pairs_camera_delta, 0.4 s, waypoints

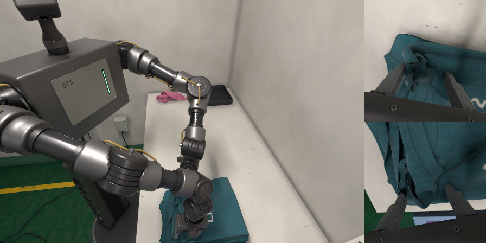R 17 437 730, -16 79 59, 98 4 21, 70. L -1 326 871, -16 79 59, 98 4 21, 70. Base. Camera 875, -3 -79 -61

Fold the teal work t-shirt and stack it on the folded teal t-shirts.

R: position x=-115 y=+12 z=-11 rotation rx=-1.7 ry=-6.2 rz=+7.9 | L: position x=-116 y=+13 z=-11 rotation rx=-1.3 ry=-6.2 rz=+8.0 | base forward=+0 left=+0 turn_left=+0.0
